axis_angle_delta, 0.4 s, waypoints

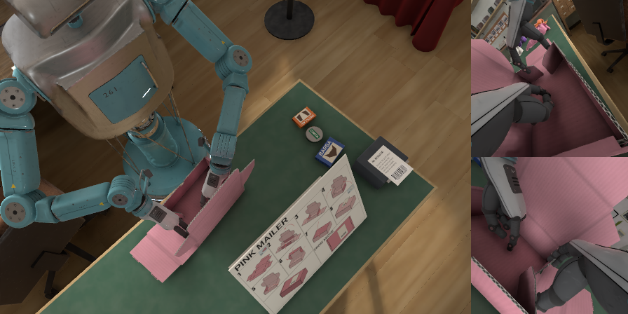R 522 -162 858, 7 1 -100, 97 22 7, 76, tips 15 2 125, 22 94 126, 4 91 125. L 517 1 817, -3 8 -100, -38 92 8, 0, tips 32 -78 95, 29 -109 122, 5 -41 64. Base. Camera 876 -110 1949, -33 20 -92, 68 73 -9

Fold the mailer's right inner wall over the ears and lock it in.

right position: -0.1 1.5 -0.1; rotation: -0.45 0.54 0.71 0.1; gripper: 9.5; thumb: 0.1 -0.9 -0.1; index: -0.2 0.5 -0.1; middle: 0.1 0.9 -0.1
left position: -0.1 0.2 -1.1; rotation: 0.95 0.32 0.04 2.7; thumb: 0.0 0.0 0.0; index: -0.1 -0.3 -0.1; middle: 0.1 0.1 0.0
base: 0.0 0.0 0.0
